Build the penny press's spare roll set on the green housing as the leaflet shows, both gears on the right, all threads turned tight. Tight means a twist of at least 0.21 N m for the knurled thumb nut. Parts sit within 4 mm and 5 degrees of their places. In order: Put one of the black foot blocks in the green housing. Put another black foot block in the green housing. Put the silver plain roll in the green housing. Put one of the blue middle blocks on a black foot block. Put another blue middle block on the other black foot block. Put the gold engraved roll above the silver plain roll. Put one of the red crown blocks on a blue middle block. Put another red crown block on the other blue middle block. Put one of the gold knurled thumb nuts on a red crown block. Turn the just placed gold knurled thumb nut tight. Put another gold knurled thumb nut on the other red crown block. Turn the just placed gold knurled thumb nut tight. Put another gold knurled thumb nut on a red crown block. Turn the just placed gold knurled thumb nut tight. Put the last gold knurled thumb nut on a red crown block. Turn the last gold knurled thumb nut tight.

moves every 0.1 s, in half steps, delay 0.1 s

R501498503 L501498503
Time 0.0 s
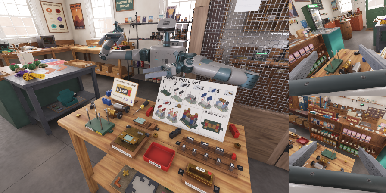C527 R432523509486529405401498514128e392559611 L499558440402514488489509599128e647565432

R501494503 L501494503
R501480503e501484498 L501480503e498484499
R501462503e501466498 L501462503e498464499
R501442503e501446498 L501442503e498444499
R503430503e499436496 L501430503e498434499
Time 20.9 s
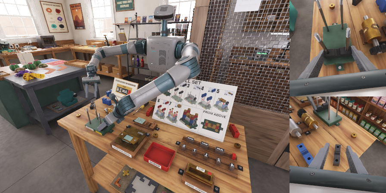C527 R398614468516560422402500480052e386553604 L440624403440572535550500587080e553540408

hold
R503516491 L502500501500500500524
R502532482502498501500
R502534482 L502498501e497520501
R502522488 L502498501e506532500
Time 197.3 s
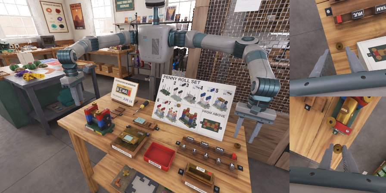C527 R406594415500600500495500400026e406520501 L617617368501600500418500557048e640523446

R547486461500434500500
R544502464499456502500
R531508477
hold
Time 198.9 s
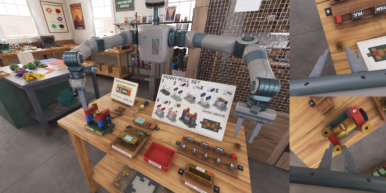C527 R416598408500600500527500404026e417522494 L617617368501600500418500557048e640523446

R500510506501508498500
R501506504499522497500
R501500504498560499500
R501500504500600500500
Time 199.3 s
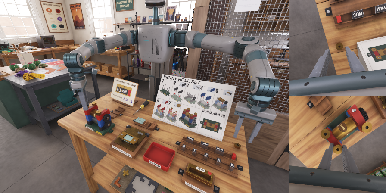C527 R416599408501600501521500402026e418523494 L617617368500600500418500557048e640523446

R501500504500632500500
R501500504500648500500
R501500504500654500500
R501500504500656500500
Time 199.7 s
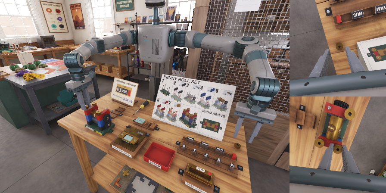C527 R416599408501600500446500416026e416523494 L617617368500600500418500557048e640523446

R501500504502656501500
R501500504502656501500
R501500504502656501500
R501500504500656500500
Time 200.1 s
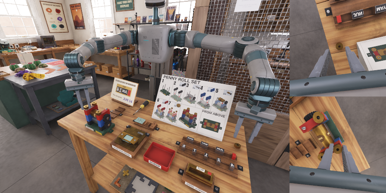C527 R416599408500600500401500483026e417523494 L617617368500600500418500557048e640523446

R501500504500656500500
R501500504500656500500
R501500504500656500500
R501500504500656500500
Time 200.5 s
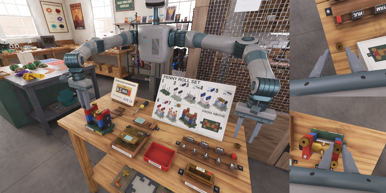C527 R416599408500600499422500562026e416523494 L617617368501600500418500557048e640523446

R501500504502654501500
R501500504503654499500
R501500504503654499500
R501498504502656501500
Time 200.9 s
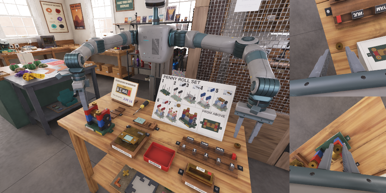C527 R416599408500600500493500600026e417523494 L617617368500600500418500557048e640523446

R501498504502656501500
R501498504502656501500
R501498504500656500500
R501498504500648500500
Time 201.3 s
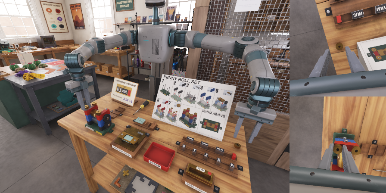C527 R416599408500600501569500572026e417523494 L617617368501600500418500557048e640523446

R501498504501608498500
R501498504501564498500
hold
hold
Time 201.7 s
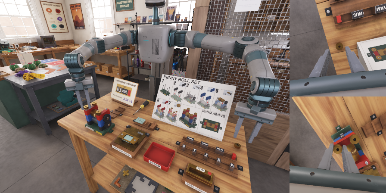C527 R416599408500600501595500533026e418523494 L617617368500600500418500557048e640523446

hold
hold
R501498504500490500510
R501498504500476500500
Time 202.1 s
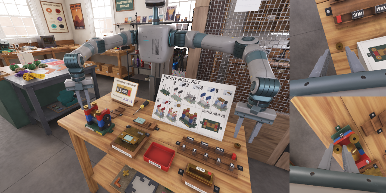C527 R416599408500600501595500532028e418523494 L617617368500600500418500557048e640523446

R501498504498438499500
R501498504498398499500
R500498506498368499500
R498498506498352499500
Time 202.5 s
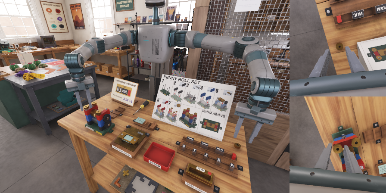C527 R416599408500600500572500569036e417523494 L617617368500600500418500557048e640523446

R498498506500348500500
R501498504500346500500
R501498504500346500500
R501498504498346499500
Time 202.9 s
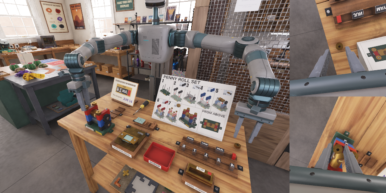C527 R416599408500600501499499600036e417523494 L617617368500600500418500557048e640523446

R501498504498344499500
R501498504498344499500
R501498504498344499500
R501498504498346499500
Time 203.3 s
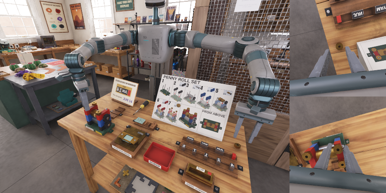C527 R416599408500600500425500566036e417523494 L617617368501600500418500557048e640523446

R501496504498346499500
R500496506498346499500
R500496506498346499500
R500498506498346499500
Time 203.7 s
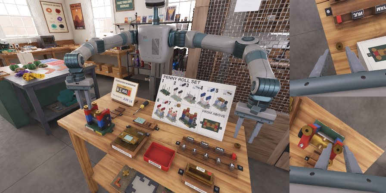C527 R416599408501600500401500489036e416523494 L617617368500600500418500557048e640523446

R501498504498346499500
R501498504498344499500
R501498504500344500500
R501498504500344500500
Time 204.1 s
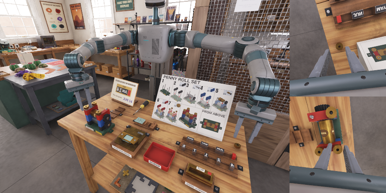C527 R416599408501600500442500419036e416524494 L617617368500600500418500557048e640523446

R501498504498346499500
R498498506498346499500
R498498506498346499500
R498498506497346501500
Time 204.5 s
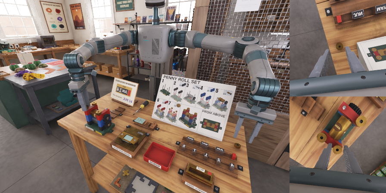C527 R416599408501600500511500401036e417524494 L617617368500600500418500557048e640523446

R500498506497346501500
R501498504498352499500
R500496506500392500500
R501496504500436500500
